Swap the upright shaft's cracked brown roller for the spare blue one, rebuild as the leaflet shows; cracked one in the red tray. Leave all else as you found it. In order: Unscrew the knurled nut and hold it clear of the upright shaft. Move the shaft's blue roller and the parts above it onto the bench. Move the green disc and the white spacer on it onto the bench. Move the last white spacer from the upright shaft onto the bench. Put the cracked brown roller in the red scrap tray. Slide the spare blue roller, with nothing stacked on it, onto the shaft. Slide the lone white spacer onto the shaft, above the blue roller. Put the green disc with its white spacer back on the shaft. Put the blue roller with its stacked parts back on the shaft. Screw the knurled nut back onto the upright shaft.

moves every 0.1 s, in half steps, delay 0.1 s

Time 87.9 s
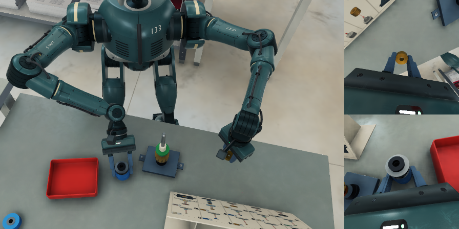C557 R476761348516565425402500479049e402687399 L564736357500600500445500583029e585678428

hold
R500498500498500500500
R500498502
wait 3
R500500500
R500504500
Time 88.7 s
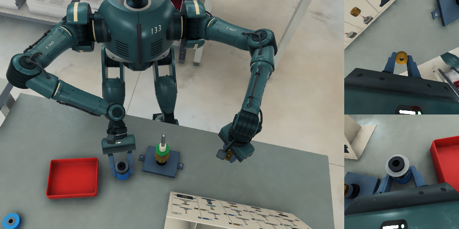C557 R476760348516564425402500479049e402687399 L564736357500600500445500583029e585678428

R500508500
R500510500
R500500500
hold
hold
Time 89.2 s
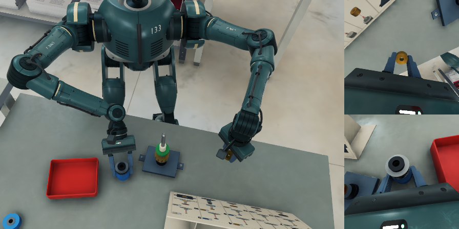C557 R476761348516564425402500479049e402688398 L564736357500600500445500583029e585678428

hold
hold
hold
R500500502500500500518
hold
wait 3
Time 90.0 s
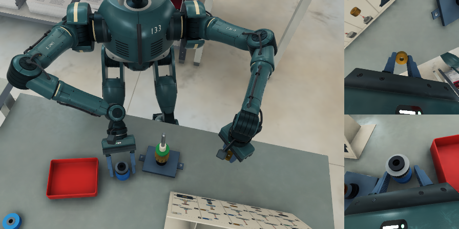C557 R476761348516564425402500479067e402688398 L564736357500600500445500583029e585678428

R500488500
R500472500
R500446500
R500418502e489450522
R506406510e495438526
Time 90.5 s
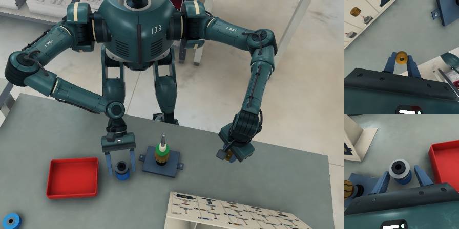C557 R476755348516564425402500479067e401685400 L564736357500600500445500583029e585678428

R515410522e499442526
R529434545
R546464567
R560488575
R570502572e576480490
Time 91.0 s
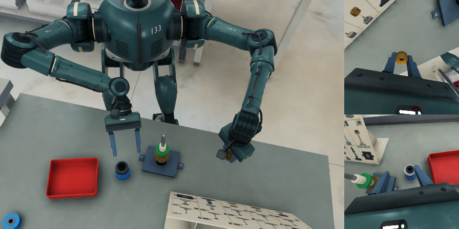C557 R482735358516564425402500479067e403671405 L564736357500600500445500583029e585678428

R583508554e592488488
R593508530e598500486
R582508494502500500500e580512488
R561504461e552516491
R537502453
